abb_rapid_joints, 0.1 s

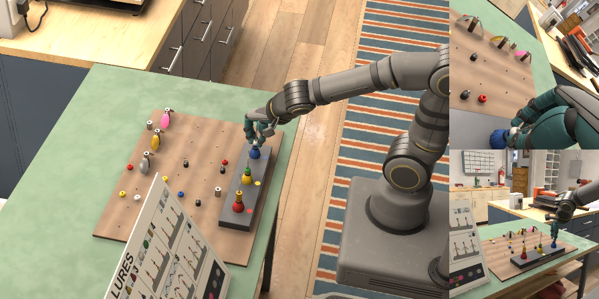R joints 10 -14 12 133 -33 35 61, 409 -38 80, -1 0 -100, 81 -58 0, 8, tips 13 29 105, 20 49 106, 5 49 106. Torso joints 448. Base. Camera 215 1253 1232, 15 -72 -67, -97 -23 3
MoveAbsJ [10.2,-14.5,11.7,133.4,-33.4,35.3,60.7], vmax, fine, tool0;
g_MoveTo 7.6;
Set_thumb [13.4,29.2,104.9];
Set_index [20.3,49.5,105.8];
Set_middle [5.2,49.4,105.6];
Set_torso [447.5];
Set_base [0.0,0.0,0.0];

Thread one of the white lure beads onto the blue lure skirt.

MoveAbsJ [10.5,-14.1,12.0,133.9,-34.2,34.5,61.6], vmax, fine, tool0;
g_MoveTo 9.8;
Set_thumb [13.4,27.7,104.9];
Set_index [20.2,50.6,105.6];
Set_middle [5.2,50.0,105.1];
Set_base [0.1,0.1,0.0];
